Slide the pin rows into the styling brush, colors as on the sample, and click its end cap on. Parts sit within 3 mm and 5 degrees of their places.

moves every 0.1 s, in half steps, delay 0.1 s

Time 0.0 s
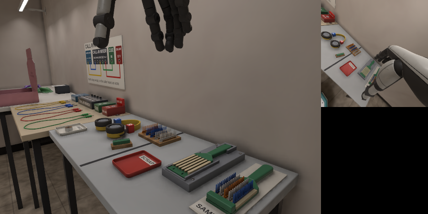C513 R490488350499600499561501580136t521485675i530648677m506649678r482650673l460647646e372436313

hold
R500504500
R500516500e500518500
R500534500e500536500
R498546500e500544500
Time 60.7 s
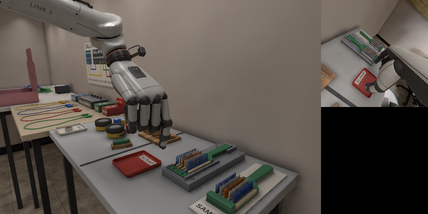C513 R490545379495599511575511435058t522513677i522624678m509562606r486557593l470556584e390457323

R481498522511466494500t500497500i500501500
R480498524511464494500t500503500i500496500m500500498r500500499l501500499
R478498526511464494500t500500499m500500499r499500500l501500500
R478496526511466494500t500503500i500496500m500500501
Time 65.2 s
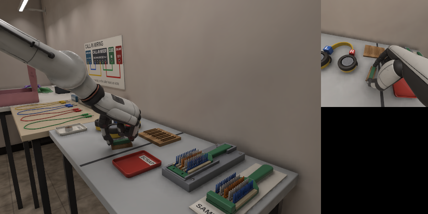C513 R466561411488594532593500536031t521529677i523602678m509561596r486557586l470557578e377455312

R500496500
R502480498m500501496r499501496l500501497
R506460491
R523448470
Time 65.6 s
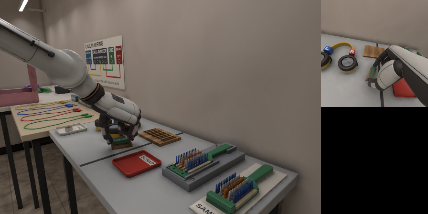C513 R466559411488594532593500536031t521529677i523602678m509561592r486558582l470558575e376455311

R538444449m500502498r500502499l500501499
R543456442500508500500
R538474449500516500500
R529488458498526500500i502472493r499502499
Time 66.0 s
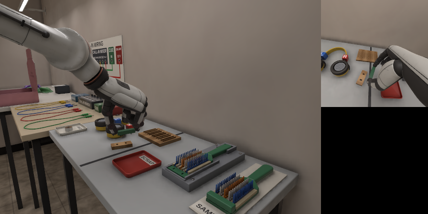C513 R473548402489594533594500534032t521529677i523602678m509564589r486560580l469560573e372456308

R522496466498534500500
R521500468498536500500
R522500466498536500500
R524500463498536500500
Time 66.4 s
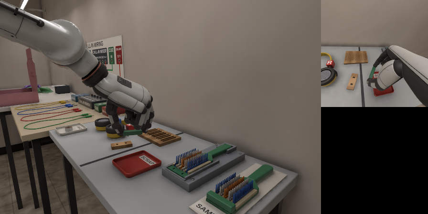C513 R480547394496594535599500511032t521529677i521602678m509564589r485561579l469560573e369456307

R526500463498536500500
R526502465498536498500
R526502465498538498500
R526502465498538500500
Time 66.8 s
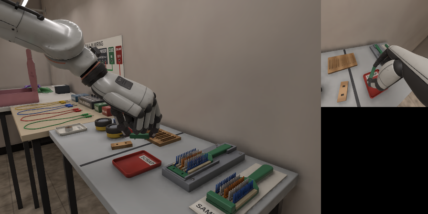C513 R486547386505594535599501485032t521529677i521602678m509564589r485561579l469560573e369456306

R524500465500536500500
R524502465500536498500
R526500465498536498500
R527500467498536500500
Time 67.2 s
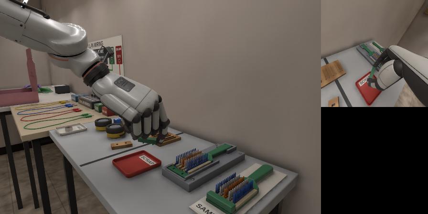C513 R492547378514594532591501458032t522529677i521602678m509564589r485561579l469560573e371456308

R527502467498538500500
R525502469498538500500
R523502470498536500500
R528508465498530498500
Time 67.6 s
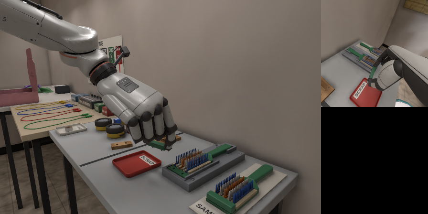C513 R498547370522594527576501434032t522529677i521602678m509564589r485561579l469560573e377455312

R535514459498522498500
R539520459
R536524463
R524524477
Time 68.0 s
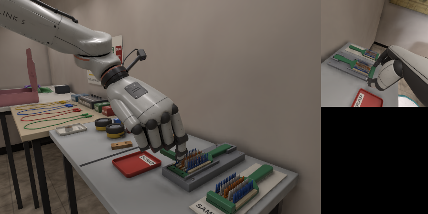C513 R506550361526594522564500423032t522529677i521602678m509564589r485561579l469560573e383456316

R511524492
R504514497500502498500
R500504500
hold
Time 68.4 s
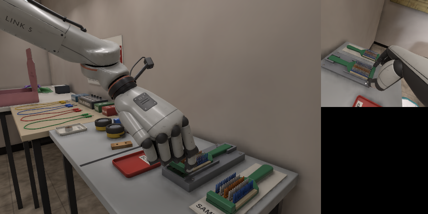C513 R509554358526594522564500423032t522529677i521602678m509564589r485561579l469560573e385456317

hold
R498502502
R498504502
R498504502
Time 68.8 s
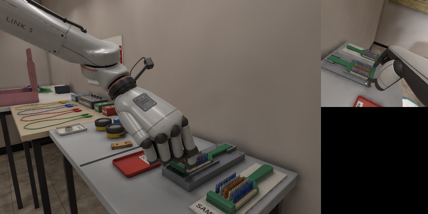C513 R509555359527594522563500423032t522529677i521602678m509564589r485561579l469560573e386456318

R498502500500498500500t501530493
R500504498
R501506496500500500500
R502508498
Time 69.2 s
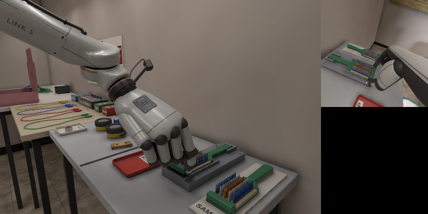C513 R509556359527594522564500423032t521529677i521602678m509564589r485561579l469560573e386456318

R500508500
hold
hold
R498502500
R498498500t501523495i503478495
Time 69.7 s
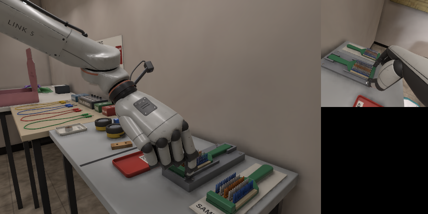C513 R509557359527594522564500423032t521530677i521602678m509564589r485561579l469560573e386456318

Rt500508499i501493499
Rt500499500i500501500
Rt500499500i500501500
Rt500498500i500501500
Rt500498500i500501500
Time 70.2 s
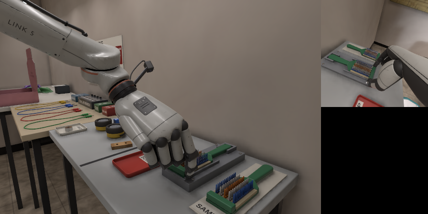C513 R509556359526594522564500423036t520527677i521605678m509564589r485561579l469560573e386456318

R500498498i500501500
R500488498
R500478500m500499502r500499501l500499501
R498478500m500499508r501496504l501497504
R498486500t501504500i501497500m500498517r501496514l502496512
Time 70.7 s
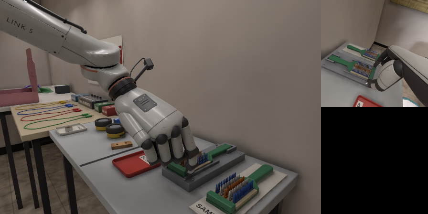C513 R509554359527594522564500423037t520526677i521606678m509564589r485561580l469560573e385456317

R502492500497500505500t501509500i501491500
R504496499492500512500t501513500i501488500
R504500501485500519500t500512500i500488500l500500502
R505500503479500522500t500501500i500498500
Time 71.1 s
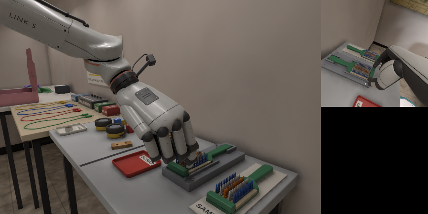C513 R509552359523596519564500423025t522534677i522598678m509562605r486557593l470556584e387456318

R505500503480500524500t500510498i501489498m500500497r499501498l500500498
R505500503482500524500t500502500i500497500m499500500r499500500l501500500
R504500501485500519500t500503500r500500501
R502500502490500512500t500502500i500498500m500500501r500500501
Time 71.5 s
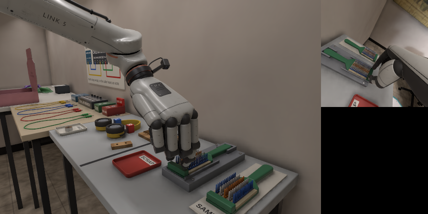C513 R509553358506600505564500423010t522543676i522588677m509562604r486557592l470556584e397458325

R500500500t501514496i502486496m500500496r500501497l500501497
Rt500500501i499501500m500500501r500500501l499500500
R500498498500500500500t500497501i499505501m500500501r500500501l500500501
Rt499494502i498506502
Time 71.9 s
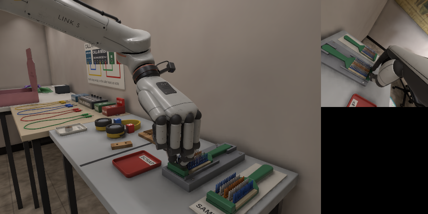C513 R510553358500600500564500423000t522551674i523581676m509562603r486558592l470556583e400459327

Rt500501500i500499500l501500500
R498498500t501508498i501492498m500500497r500500497l501500498
Rt500502500i501499500m499500500r500499500l501500500
R498500500t500506499i501495499m499500498r500500498l500500498
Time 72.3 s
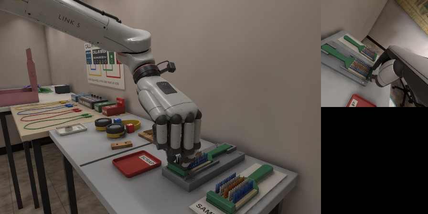C513 R510553358500600500563500423005t522547676i522585677m509562605r486557593l470556584e401459327

R500508498t499497501i499504501m499500502r500500502l500500501
R500516498i499503501
R498520498
R495528497t500495501i499505501
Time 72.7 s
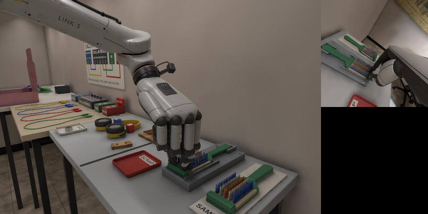C513 R510553358500600500564500423001t521550676i523583677m508562605r486557594l470556584e401459327

R495536497i499506502
R495540497t500494502
R496542499t500496502
R496542499t500501500i500502500m500500499r500500498l500500499
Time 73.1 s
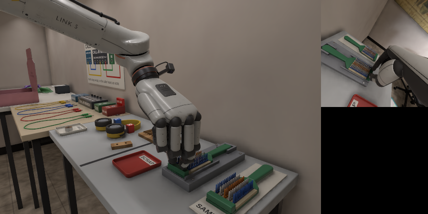C513 R510554358502600501564500423002t521549675i523583677m508562605r486557594l470556584e400459327

Rt501505499i501497499m500500495r500500496l501500496
Rt501503500i500499500m501500495r500500496
R496540499t501502500m501500497r500500497
R496526499t500501500i499500500r500500499l501500500
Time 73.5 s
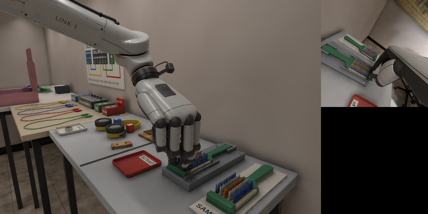C513 R510554358502600502564500423002t521549675i523583676m508562602r486557591l470556581e400459327

R495506497t500496501i499504501m500500503r500500502l500500502
R493476495t500488501i498512501r500500503
R488440490t499480501i498520501m500500503l500500503
R474420480t500479501i499521501m500500502r500500502
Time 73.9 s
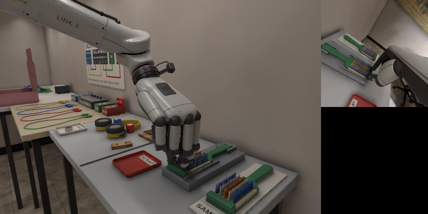C513 R509552358500600500563500423007t521546676i522587677m509562603r486557592l470556582e400459327

R462422468t500481500i500519500
R457432465t500489500i500511500l500500501
R462440466
R471458475
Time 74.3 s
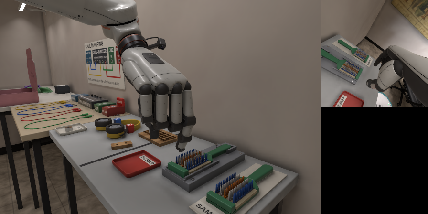C513 R502536352501600500564500423043t521522677i521611678m509562605r486557593l470556584e390456320

R481474483
R490488492
hold
hold
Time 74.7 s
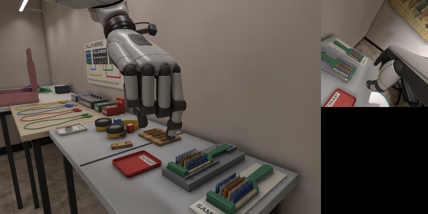C513 R498529349500600500564500423045t521521677i521612678m509562605r486557594l470556585e384456317

hold
hold
hold
hold
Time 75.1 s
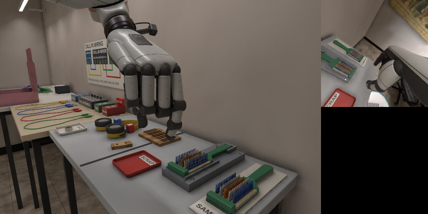C513 R498529349500600500563500423045t521521677i521612678m509562605r486557594l470556585e385456317

hold
hold
hold
hold
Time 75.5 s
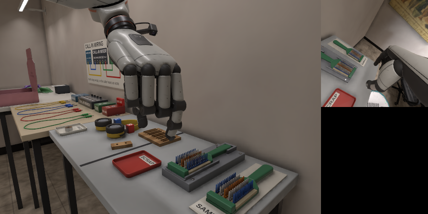C513 R498529349500600500563500423045t521521677i521612678m509562605r486557594l470556585e385456317

hold
hold
hold
hold
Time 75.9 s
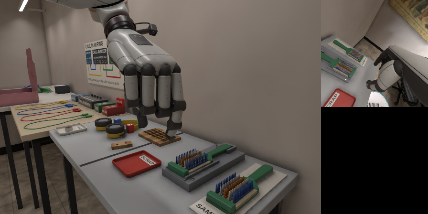C513 R498529349500600500563500423045t521521677i521612678m509562605r486557594l470556585e385456317

done
